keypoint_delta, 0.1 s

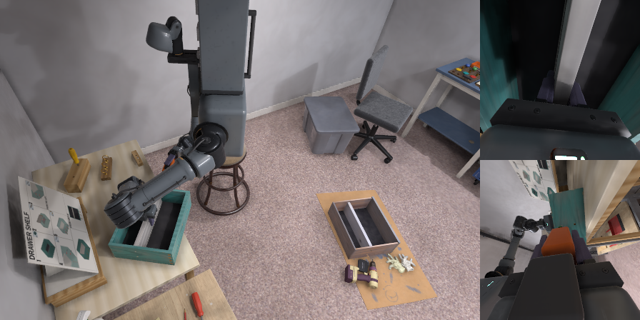R -336 1252 1121, -36 0 -93, -1 100 0, 46. L -373 1273 778, 0 100 0, 99 0 -12, 24. Base. Camera 2222, 4 72 69, 100 -5 0

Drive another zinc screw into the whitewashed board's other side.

R498499488498510501500490500 L500497508479499503527500498 B500500500
